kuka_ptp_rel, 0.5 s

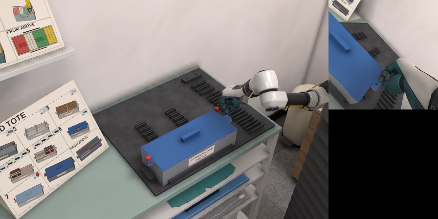R joints -13 16 125 -20 -90 58, 332 -373 133, 3 -6 -100, 57 -82 7, 0, tips 11 51 118, 21 48 121, 7 45 63, -10 43 56, -22 42 51. Torso joints 435. Base. Camera 839 608 1106, -19 -72 -67, -97 26 -1

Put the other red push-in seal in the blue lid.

PTP_REL {A1 -1.19, A2 -0.56, A3 -0.01, A4 -1.58, A5 2.17, A6 0.74}
GRIP(3.2)
SET_thumb({thumb_x -1.2, thumb_y -19.9, thumb_z 7.8})
SET_index({index_x -3.0, index_y 16.1, index_z 6.5})
SET_middle({middle_x 0.0, middle_y -1.0, middle_z 12.3})
SET_ring({ring_x 0.1, ring_y -3.3, ring_z 10.2})
SET_little({little_x 0.6, little_y -1.9, little_z 7.8})
